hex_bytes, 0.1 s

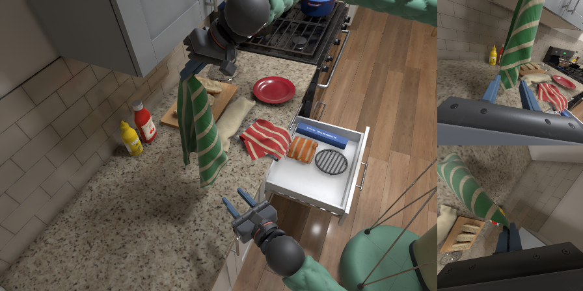R -110 404 569, -69 71 10, -66 -58 -47, 2. L -16 697 394, -54 14 83, 84 0 55, 40. Base. Camera 1366, -6 76 64, 100 8 0

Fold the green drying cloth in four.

7F68068087EB80671CFFF8008057FF800800800A1F800800800
